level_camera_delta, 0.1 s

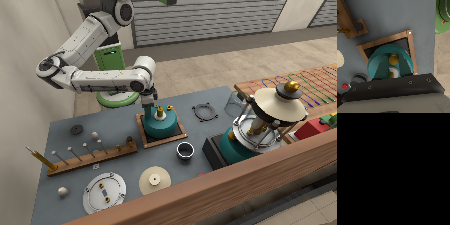R -79 539 486, -1 100 0, -23 0 97, 29. Base. Camera 637, 3 75 67, 100 -4 0

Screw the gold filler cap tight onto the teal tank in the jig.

R501499500500513500515 B500500500
